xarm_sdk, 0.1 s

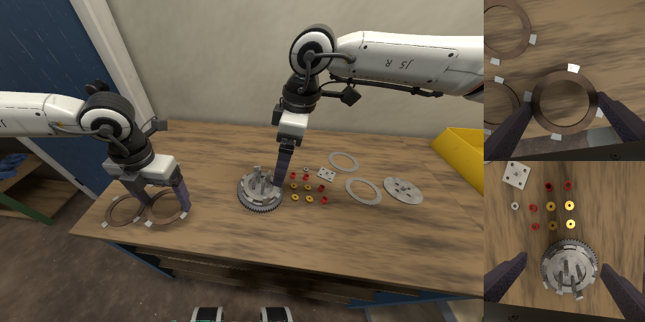R 451 -111 137, 0 -1 -100, -94 35 0, 121. L 372 204 66, -1 0 -100, -15 -99 0, 107. Base. Head 0 46. Camera 151 0 456, 70 0 -72, 0 -100 0
right.set_servo_cartesian([450.6, -111.4, 137.2, -179.9, -0.3, -110.5])
right.set_gripper_position(806)
left.set_servo_cartesian([372.2, 203.9, 65.7, 180.0, 0.3, -8.5])
left.set_gripper_position(713)
base.move(0.0, 0.0, 0.0)
head.move(0.0, 45.8)

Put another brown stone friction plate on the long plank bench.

right.set_servo_cartesian([450.4, -69.5, 136.9, -180.1, 0.2, -110.1])
left.set_servo_cartesian([370.9, 209.6, 29.6, 180.3, 0.2, -8.1])
left.set_gripper_position(650)
head.move(0.0, 45.6)
